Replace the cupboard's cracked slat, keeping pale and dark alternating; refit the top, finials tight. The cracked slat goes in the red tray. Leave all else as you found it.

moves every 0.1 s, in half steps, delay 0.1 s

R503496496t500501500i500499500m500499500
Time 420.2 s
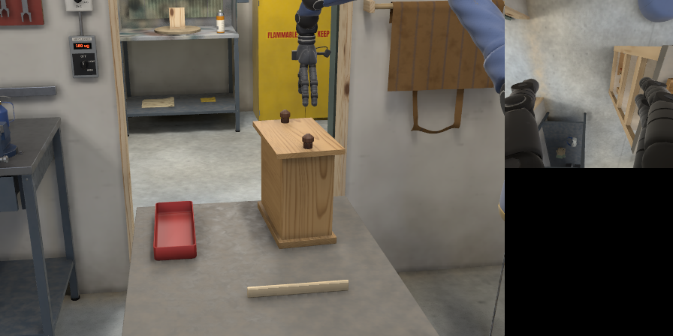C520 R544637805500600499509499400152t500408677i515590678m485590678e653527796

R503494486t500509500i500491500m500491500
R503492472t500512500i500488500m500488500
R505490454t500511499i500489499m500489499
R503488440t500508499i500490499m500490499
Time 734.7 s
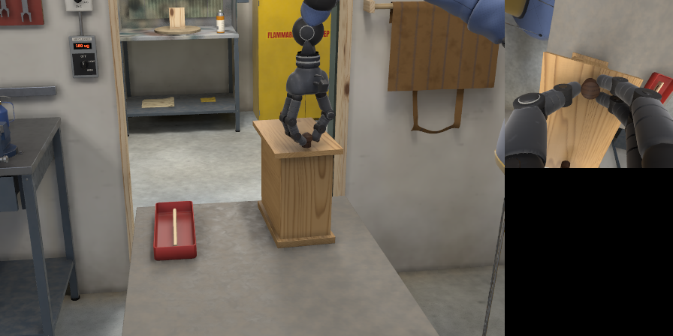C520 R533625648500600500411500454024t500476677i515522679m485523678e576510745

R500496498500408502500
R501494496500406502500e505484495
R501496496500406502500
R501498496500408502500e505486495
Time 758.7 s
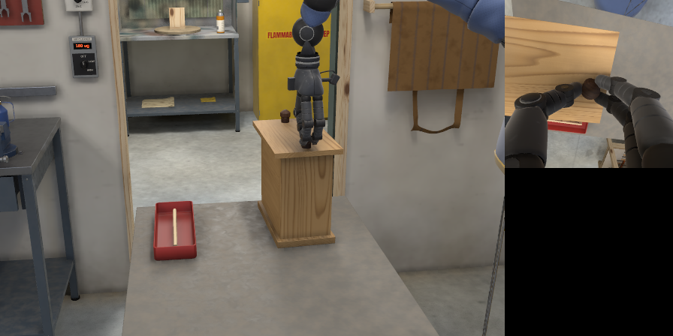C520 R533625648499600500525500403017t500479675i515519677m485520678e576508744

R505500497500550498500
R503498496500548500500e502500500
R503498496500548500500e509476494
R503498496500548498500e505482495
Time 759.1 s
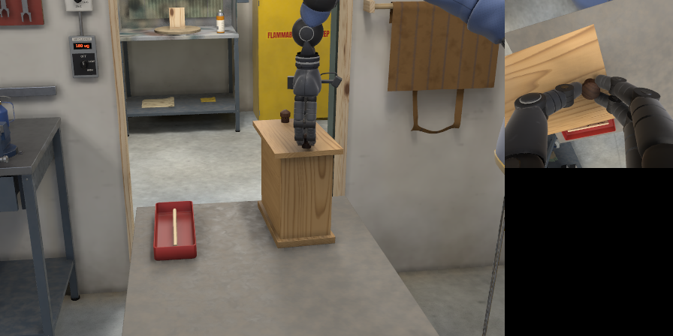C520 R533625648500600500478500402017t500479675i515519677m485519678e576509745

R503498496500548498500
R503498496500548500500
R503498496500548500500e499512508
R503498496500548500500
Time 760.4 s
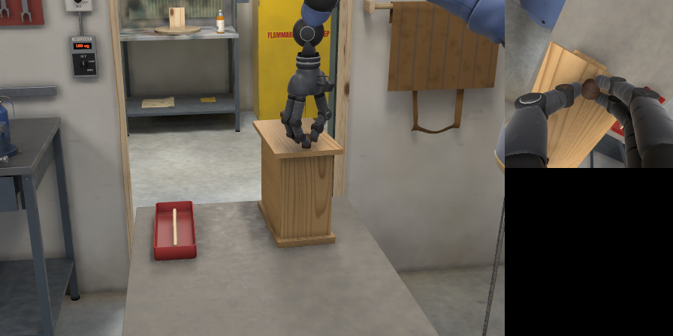C520 R533625648500600500420500440018t500479676i515519678m485520678e576509745

Rt500506498i500495498m500494498
Rt500499500i500501500m500501500
Rt500498500i500502500m500502500
Rt500497500i500503500m500503500
Rt500496500i500503500m500503500
Rt500488500i500513500m500512500
Rt500481501i500522500m500519500
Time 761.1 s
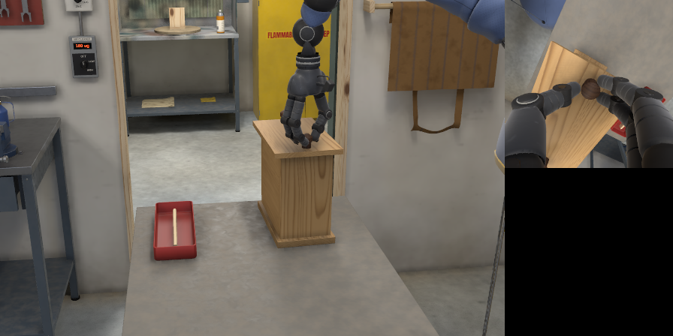C520 R533625648500600500420500440027t500474676i515523678m485524678e576509745

Rt500475501i500527500m500524500
Rt500483500i500518500m500518500
hold
hold
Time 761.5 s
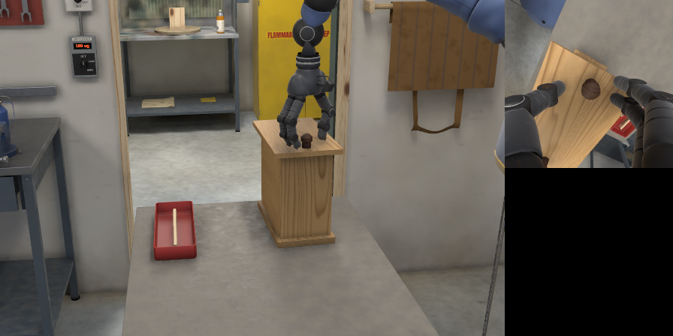C520 R533625648500600500420500440076t500450677i515549678m485548678e576509745

R503494496t500499500
R503480496
R503460496e514470499
R513442494500496502500e530440493
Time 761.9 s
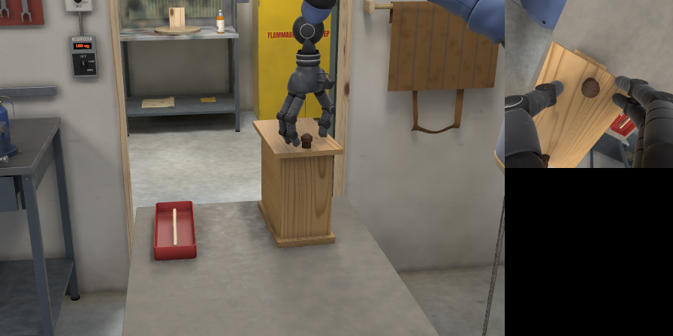C520 R533623648500600500420500440079t500448676i515550678m485550678e577508745

R530430489500492500500e535440496
R560438483500488500500e533460506
R583452479500482500500e530472512
R593462479500478500500e528474511
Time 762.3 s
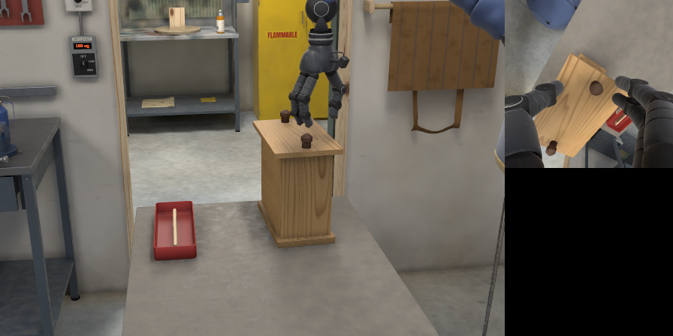C520 R540611646499600500424499435079t500448677i515550678m485550678e584496744

R594466477500476498500e525476509
R592468477500478498500e523478506
R583470479500482498500e521480506
R564478484500486498500e517488507
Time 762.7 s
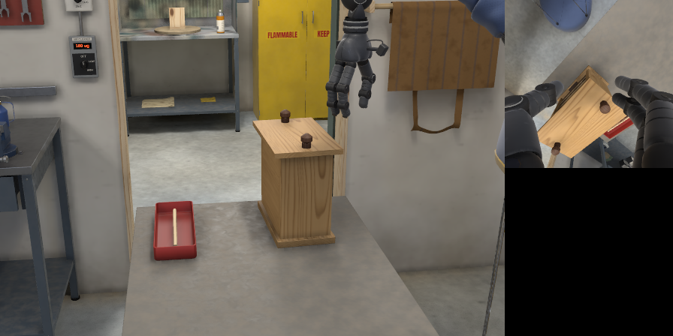C520 R562603642498600500437499422079t500448677i515550678m485550678e590489745

R543484488498490498500e513494507
R524492492498494498500
hold
R503498496500500498500
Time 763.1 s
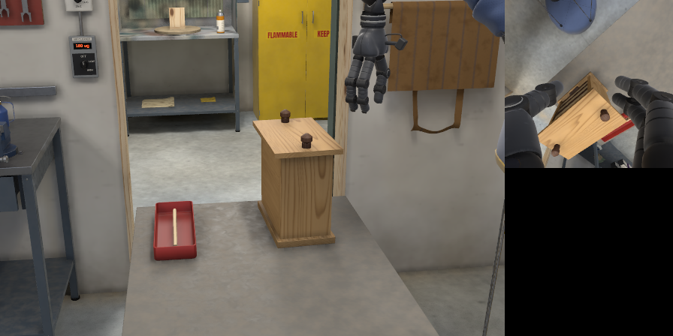C520 R570600640499600500442499418079t500448677i515550678m485550678e593485745

hold
R503498496
hold
hold
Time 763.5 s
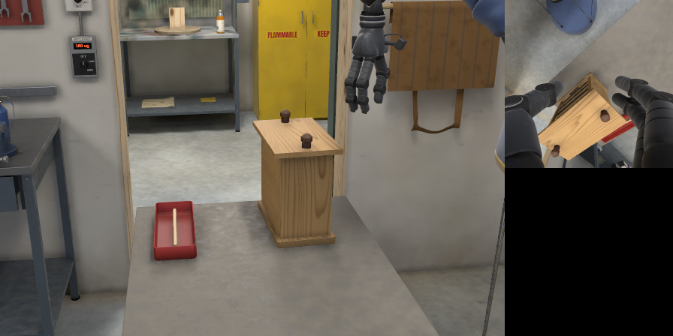C520 R570600640500600500442500419079t500448677i515550678m485550678e593485745

hold
hold
hold
hold
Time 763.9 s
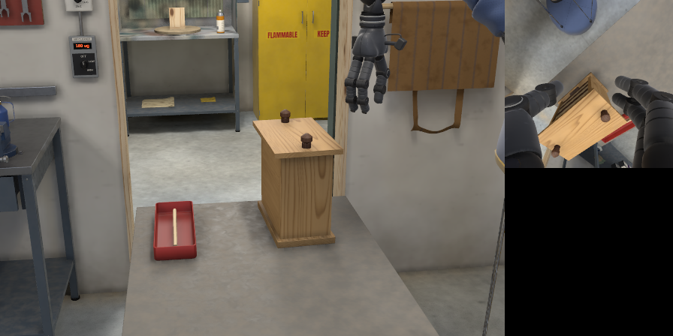C520 R570600640500600500442500419079t500448677i515550678m485550678e593486745

hold
hold
hold
hold
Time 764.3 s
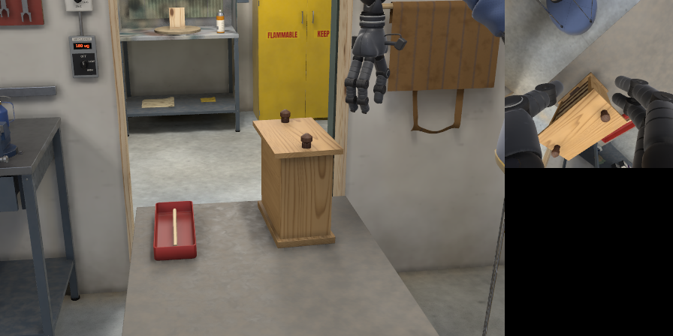C520 R570600640500600500442500419079t500448677i515550678m485550678e593486745

done
